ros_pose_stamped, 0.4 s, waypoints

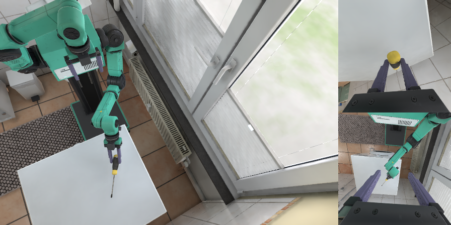R 331 16 1360, 0 0 -100, 0 100 0, 80. L 581 -28 910, 62 -22 -76, 52 84 18, 33. Camera 817 -17 2043, -29 30 -91, 47 87 14
right_pose: {position: {x: 0.3309, y: 0.0159, z: 1.3604}, orientation: {x: 0.000, y: -1.000, z: 0.001, w: 0.000}}
right_gripper: {position: 0.0800}
left_pose: {position: {x: 0.5813, y: -0.0282, z: 0.9101}, orientation: {x: 0.286, y: 0.892, z: -0.009, w: 0.349}}
left_gripper: {position: 0.0330}

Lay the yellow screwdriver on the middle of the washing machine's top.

right_pose: {position: {x: 0.3309, y: 0.0156, z: 1.3604}, orientation: {x: 0.000, y: -1.000, z: 0.000, w: 0.000}}
left_pose: {position: {x: 0.5949, y: -0.1134, z: 0.8895}, orientation: {x: 0.348, y: 0.868, z: -0.040, w: 0.352}}
left_gripper: {position: 0.0000}
